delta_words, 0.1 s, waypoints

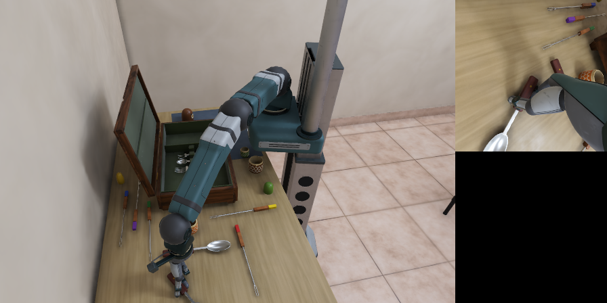R -111 837 425, 35 82 -45, -41 57 72, 0, tips 53 37 120, 20 44 118, 5 40 64. Base. Camera 842, 0 63 78, 100 0 0

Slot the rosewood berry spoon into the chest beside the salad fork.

R up 15 away 1 tipaway 0t492507500i500501501m500500500 B500500500
